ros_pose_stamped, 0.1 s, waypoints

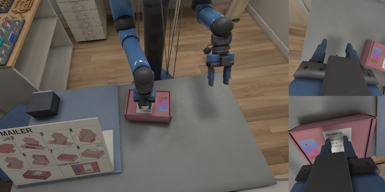R 508 -148 88, 3 0 -100, -17 -98 0, 36. L 498 179 208, 64 0 -77, -1 -100 -1, 56. Base. Camera 845 -177 761, -50 4 -86, 12 99 -2
right_pose: {position: {x: 0.5084, y: -0.1483, z: 0.0879}, orientation: {x: 0.996, y: -0.087, z: 0.015, w: 0.001}}
right_gripper: {position: 0.0362}
left_pose: {position: {x: 0.4977, y: 0.1795, z: 0.2076}, orientation: {x: -0.940, y: 0.005, z: -0.342, w: 0.003}}
left_gripper: {position: 0.0560}
base: {forward: 0.0000, left: 0.0000, turn_left: 0.000}

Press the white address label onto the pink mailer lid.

right_pose: {position: {x: 0.5313, y: -0.1521, z: 0.0792}, orientation: {x: 0.996, y: -0.086, z: 0.013, w: 0.000}}
left_pose: {position: {x: 0.4975, y: 0.1797, z: 0.2078}, orientation: {x: -0.939, y: 0.005, z: -0.343, w: 0.003}}
